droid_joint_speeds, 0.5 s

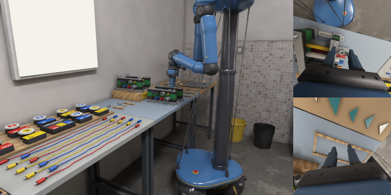R joints 50 -4 115 0 -111 -150, 286 -461 161, 0 0 -100, -98 -17 0, 34. L joints -35 -16 126 -1 -110 17, 285 78 159, 1 1 -100, 30 95 1, 41. Torso joints 806. Base. Camera 197 1708 456, 17 -96 -23, -98 -17 -1

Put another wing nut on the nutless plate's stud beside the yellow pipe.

[0.00, 0.00, 0.00, 0.00, 0.00, 0.00, 0.63, -0.19, 0.01, -0.06, 0.01, 0.06, 0.37, 0.67, 0.000, 0.000, 0.000, 0.000]
